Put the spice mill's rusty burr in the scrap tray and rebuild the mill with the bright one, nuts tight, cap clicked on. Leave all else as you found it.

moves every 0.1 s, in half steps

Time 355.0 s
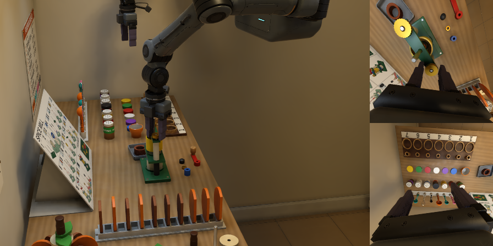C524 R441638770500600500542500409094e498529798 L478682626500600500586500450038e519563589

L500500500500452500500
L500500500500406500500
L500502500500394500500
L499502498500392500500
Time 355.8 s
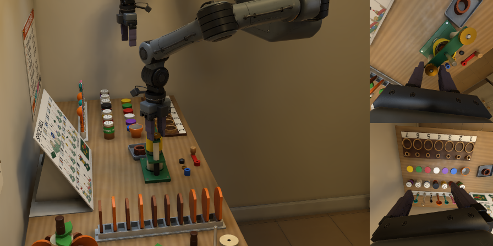C524 R441638770500600500542500409094e498529798 L478682626500600500565500576038e523575582

L500500500500392500500
L500500500500392500500
L500500500500392500500
L500502500500392500500e508524497
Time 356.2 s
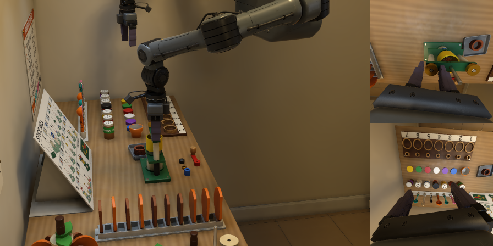C524 R441638770500600500542500409094e498529798 L478682626500600500487500599038e525583580

L500502500500392500500
L500500500500392500500e504518499
L500500500499390498500e501506502
L500498500500392500500e498500501
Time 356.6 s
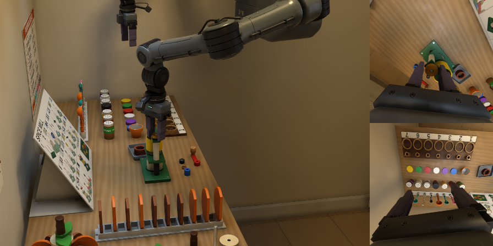C524 R441638769500600500542500409094e498529798 L478682626500600500418500557038e526586579

L500500500500392500500e500500500
L502502499500392500500e498498501
L498500501500392500500e500498500
L498498501500392500500e498498501
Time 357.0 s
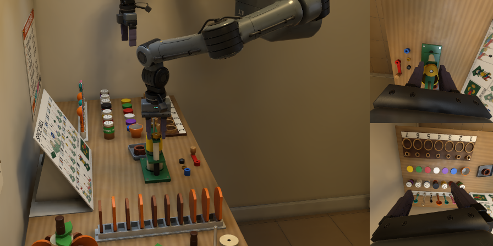C524 R441638770500600500542500409094e498529798 L478682626500600500401500488038e526586579

L500500500500390500500e502500499
L500500500500390500500e500500500
L500500500500392500500e502502499
L500500500500392500500e500500500
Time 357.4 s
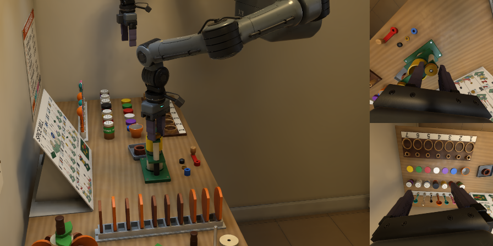C524 R441638769500600500542500409094e498529798 L477682626500600500451500413038e526586579

L500500500502392499500e502500499
L500500500502400499500
L500500500500438500500
L501502502500478500500
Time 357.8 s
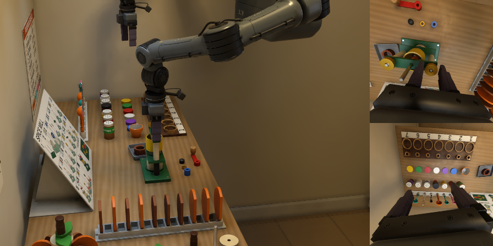C524 R441638769500600500542500409094e498529798 L477682626500600500517500401038e527588579

hold
L500500500500500500462
hold
hold
hold
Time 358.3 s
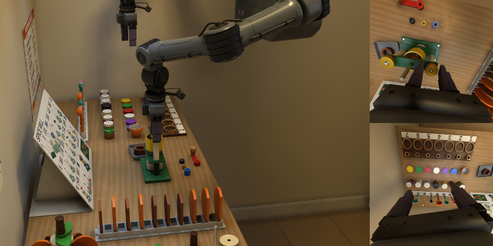C524 R441638770500600500542500409094e498529798 L478682626500600500519500402033e527588579

hold
hold
hold
hold
L500500500500548500500
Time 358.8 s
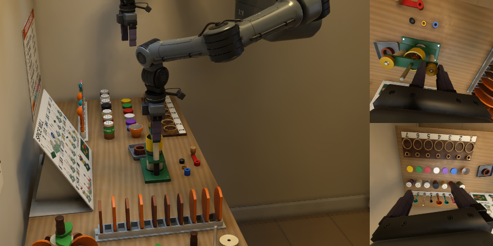C524 R441638770500600500542500409094e498529798 L478682626500600500514500401028e527588579

L500500500500594500500
L500500500500608500500e490468503
L500500500500608500500
L500500500500608500500
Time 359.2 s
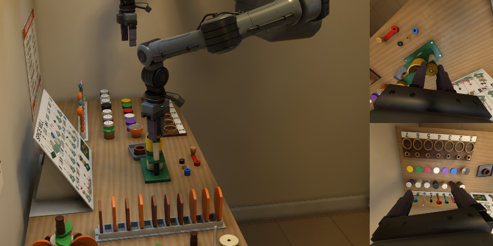C524 R441638769500600500542500409094e498529798 L478682626500600500437500422028e525582580

L500500500500608500500e489470509
L500500500500608500500
L500500500500610500500
L500500500500608500500e492468509
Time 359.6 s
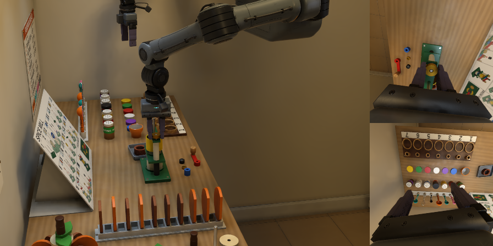C524 R441638769500600500542500409094e498528798 L478682626500600500400500495028e523576582

L500500500500608500500
L500500500500608500500
L500500500500608500500e486466518
L500500500500610500500
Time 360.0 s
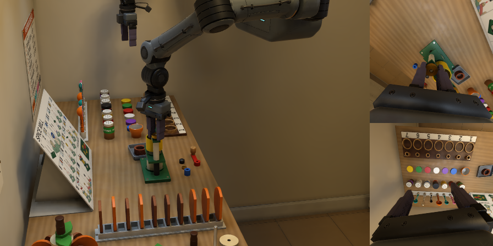C524 R441638769500600500542500409094e498528798 L478682626501600500429500570028e521569585

L500500500500608500500
L500500500501608502500e496484505
L500500500501608502500e502500499
L500500500500608500500e501504494
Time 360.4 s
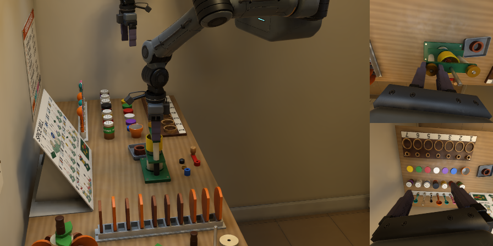C524 R441638769500600500542500409094e498528798 L478682626500600500504500600028e519565587

L500500500500608500500e499496498
L500500500500608500500e499496498
L500500500500608500500e500502497
L500500500500610500500e500502497
